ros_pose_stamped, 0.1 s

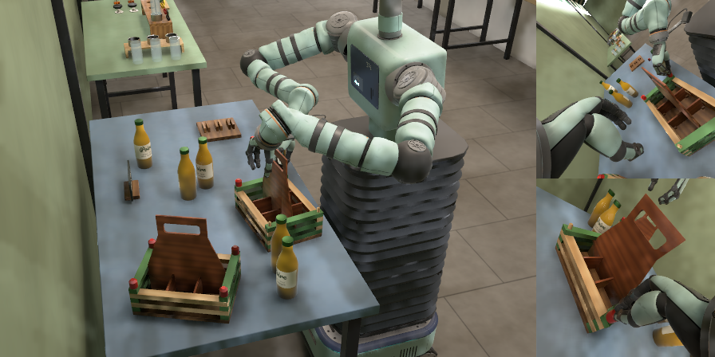R 336 17 113, 1 1 -100, 86 51 1, 0, tips 12 34 105, 18 43 106, 3 45 105. L 471 250 264, 0 -1 -100, -27 96 -1, 34, tips 13 -16 105, 18 -62 106, 4 -63 106. Base. Camera 802 1418 1019, -24 -81 -54, -96 29 -1
right_pose: {position: {x: 0.3361, y: 0.0172, z: 0.1131}, orientation: {x: 0.493, y: 0.870, z: 0.005, w: 0.002}}
right_gripper: {position: 0.0000}
right_thumb: {thumb_x: 0.0124, thumb_y: 0.0337, thumb_z: 0.1048}
right_index: {index_x: 0.0179, index_y: 0.0427, index_z: 0.1055}
right_middle: {middle_x: 0.0032, middle_y: 0.0451, middle_z: 0.1048}
left_pose: {position: {x: 0.4710, y: 0.2496, z: 0.2641}, orientation: {x: -0.135, y: 0.991, z: -0.003, w: 0.002}}
left_gripper: {position: 0.0340}
left_thumb: {thumb_x: 0.0125, thumb_y: -0.0159, thumb_z: 0.1046}
left_index: {index_x: 0.0176, index_y: -0.0622, index_z: 0.1055}
left_middle: {middle_x: 0.0038, middle_y: -0.0628, middle_z: 0.1057}
base: {forward: 0.0000, left: 0.0000, turn_left: 0.000}

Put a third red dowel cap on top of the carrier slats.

right_pose: {position: {x: 0.3349, y: 0.0163, z: 0.0979}, orientation: {x: 0.493, y: 0.870, z: 0.001, w: -0.001}}
right_thumb: {thumb_x: 0.0134, thumb_y: 0.0400, thumb_z: 0.1019}
right_index: {index_x: 0.0176, index_y: 0.0367, index_z: 0.1035}
right_middle: {middle_x: 0.0032, middle_y: 0.0435, middle_z: 0.1035}
left_pose: {position: {x: 0.4713, y: 0.2495, z: 0.2639}, orientation: {x: -0.135, y: 0.991, z: -0.003, w: 0.001}}
left_gripper: {position: 0.0344}
left_thumb: {thumb_x: 0.0124, thumb_y: -0.0160, thumb_z: 0.1046}
left_index: {index_x: 0.0176, index_y: -0.0621, index_z: 0.1055}
left_middle: {middle_x: 0.0038, middle_y: -0.0629, middle_z: 0.1057}
